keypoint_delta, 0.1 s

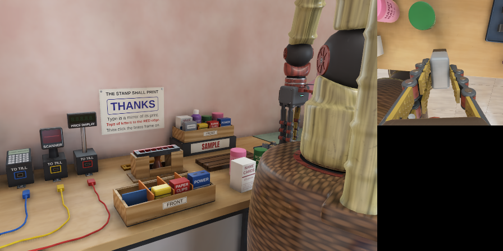R 337 244 867, 0 100 2, 80 -2 60, 30. Camera 1179, 0 22 98, 100 -1 0

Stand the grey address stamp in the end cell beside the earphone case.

R470462485508499494492500499
